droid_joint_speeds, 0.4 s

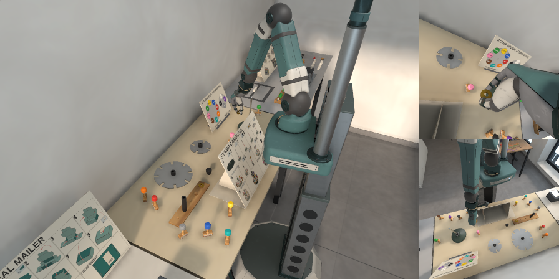R joints 45 25 134 0 -6, 345 -268 240, -24 15 -96, 74 -61 -28, 11, tips 15 29 124, 15 65 125, 7 45 63. Torso joints 796. Base. Camera 60 1140 1139, 24 -76 -61, -95 -31 1

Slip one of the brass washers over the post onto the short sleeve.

[0.61, 0.04, -0.02, -0.62, 1.20, 1.00, 0.000, 0.000, 0.000, 0.000, 0.000, 0.000, 0.000, 0.000, 0.000, 0.000, 0.000, 0.000, 0.000]
